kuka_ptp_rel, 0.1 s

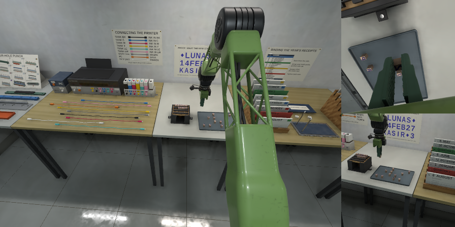R joints -3 48 91 0 41 -87, 943 49 108, 0 0 -100, 100 0 0, 13. Torso joints 643. Base. Camera 25 201 794, 76 5 -64, 7 -100 0

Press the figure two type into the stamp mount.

PTP_REL {A1 -1.52, A2 -0.20, A3 0.02, A4 0.00, A5 0.20, A6 1.53}
GRIP(0.0)
